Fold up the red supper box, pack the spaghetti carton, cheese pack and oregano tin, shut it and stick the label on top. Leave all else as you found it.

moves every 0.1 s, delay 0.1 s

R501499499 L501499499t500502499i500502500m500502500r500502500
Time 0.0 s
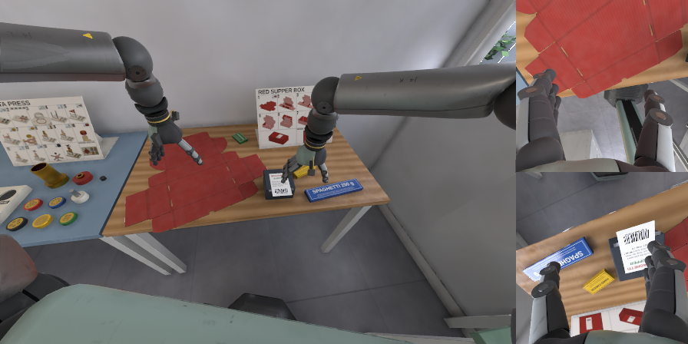C548 R545619347500600500401500514126t500425645i523574647m500574647r477574647e595522297 L436603352500600500599500485126t500576645i523426647m500426647r477426647e394510293

Lt500512493i500503500m500503500r500503500
Lt500517490i500517505m500517505r500517505
Lt500516490i500517505m500517505r500517505
Lt500510493i500517504m500517504r500517504
Li500517503m500517503r500517503
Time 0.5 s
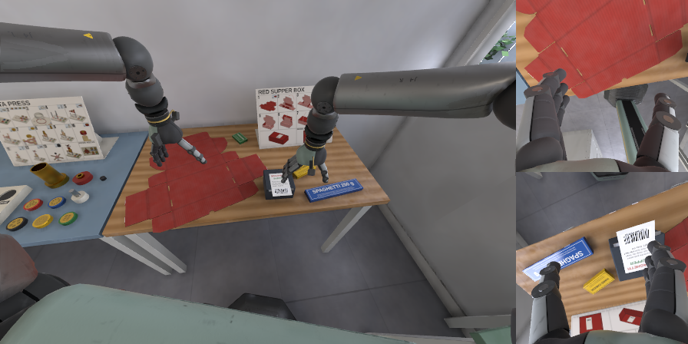C548 R545619347500600500401500514126t500425645i523574647m500574647r477574647e595522297 L436603352500600499599500485126t500591636i523441651m500441651r477441651e394510294

Li500518502m500518502r500518502
Li500518501m500518501r500518501
Li500517500m500517500r500517500
Li500517498m500517498r500517498
Lt500501499i500517498m500517498r500517498
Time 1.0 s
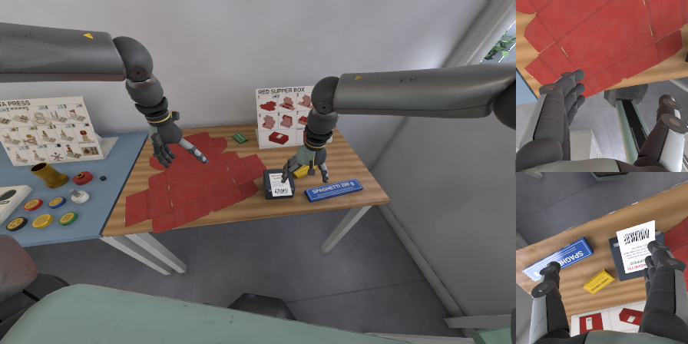C548 R545619347500600500401500514126t500425645i523574647m500574647r477574647e595522297 L436603352500600499599500485109t500594633i523467653m500467653r477467653e394510294

Lt500502499i500517497m500517497r500517497
Li500517496m500517496r500517496
Lt500502499i500514496m500516495r500514496
Lt500502499i500510496m500516494r500510496
Li500506496m500515493r500506496
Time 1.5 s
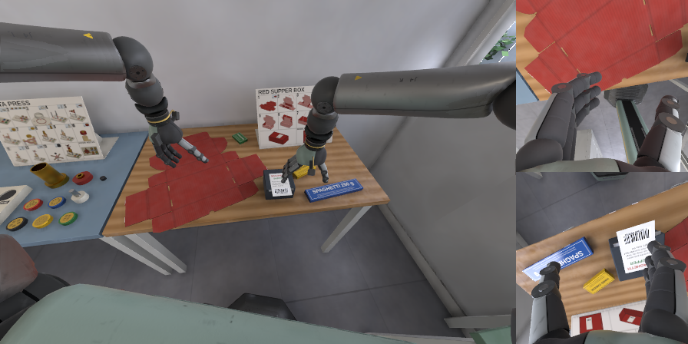C548 R545619347500600500401500514126t500425645i523574647m500574647r477574647e595522297 L436603352500600499599500485086t500597632i523492648m500493647r477492648e394510294

L501498497i500504496m500515492r500504496
Li500504497m500513492r500504497
Li500504496m500510493r500504496
Lm500507494
Lm500505495
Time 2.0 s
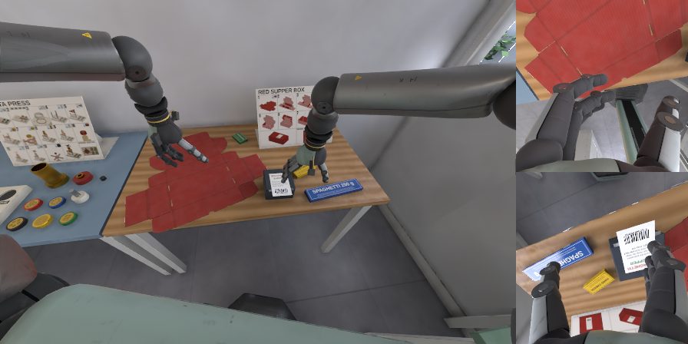C548 R545619347500600500401500514126t500425645i523574647m500574647r477574647e595522297 L436603352500600500599500485067t500598631i523499642m500513636r477499642e394510293

Li500501499m500503495r500501499 B501500501
Lm500503496 B504501508
L501499499m500502496 B509502521
Lm500502495 B516503535
B522504548
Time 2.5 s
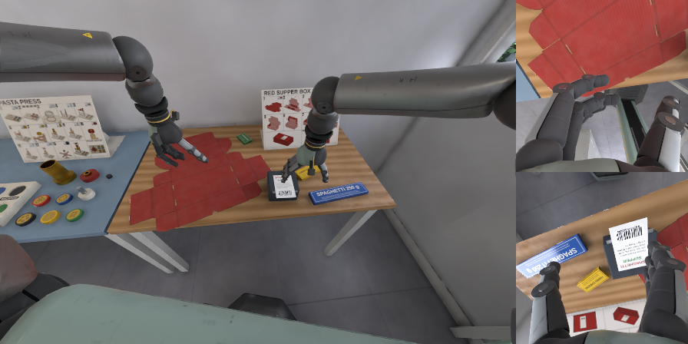C548 R545619348500600500401500514126t500425645i523574647m500574647r477574647e595522296 L436603352500600500599500485062t500598631i523501640m500518629r477501640e395510295

Lm500502495 B527506558
R499500499 Lm500502495 B530507566
Lm500502495 B532508570
Lm500501495 B533508573
Lm500501495 B532508571
